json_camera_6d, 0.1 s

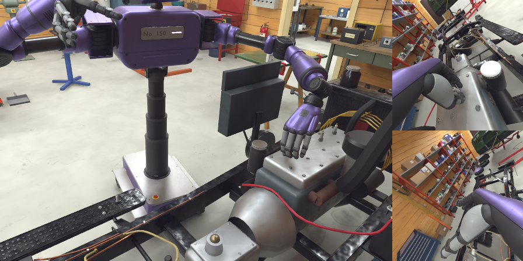R -365 -393 1084, 78 53 -33, -60 48 -65, 168, tips 26 -19 216, 37 182 218, 7 183 219, -22 184 213, -49 181 180. L 467 98 1494, -4 89 46, 66 -33 68, 26, tips 26 -56 217, 37 -108 220, 7 -108 219, -22 -109 213, -48 -112 191. Camera 1677, 5 -88 -47
{"right": {"position": [-0.365, -0.393, 1.084], "rotation": [0.182, -0.703, -0.687, -0.595, 0.478, -0.646], "gripper": 0.168, "thumb": [0.026, -0.019, 0.216], "index": [0.037, 0.182, 0.218], "middle": [0.007, 0.183, 0.219], "ring": [-0.022, 0.184, 0.213], "little": [-0.049, 0.181, 0.180]}, "left": {"position": [0.467, 0.098, 1.494], "rotation": [-0.751, -0.331, 0.571, 0.659, -0.326, 0.678], "gripper": 0.026, "thumb": [0.026, -0.056, 0.217], "index": [0.037, -0.108, 0.220], "middle": [0.007, -0.108, 0.219], "ring": [-0.022, -0.109, 0.213], "little": [-0.048, -0.112, 0.191]}}

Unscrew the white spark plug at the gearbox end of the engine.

{"right": {"position": [-0.365, -0.393, 1.084], "rotation": [0.181, -0.704, -0.687, -0.595, 0.478, -0.646], "gripper": 0.168, "thumb": [0.026, -0.018, 0.216], "index": [0.037, 0.182, 0.218], "middle": [0.007, 0.183, 0.219], "ring": [-0.022, 0.184, 0.213], "little": [-0.049, 0.181, 0.180]}, "left": {"position": [0.467, 0.101, 1.495], "rotation": [-0.562, -0.411, 0.718, 0.826, -0.237, 0.511], "gripper": 0.026, "thumb": [0.027, -0.056, 0.217], "index": [0.037, -0.108, 0.220], "middle": [0.007, -0.108, 0.219], "ring": [-0.022, -0.109, 0.213], "little": [-0.048, -0.113, 0.191]}}
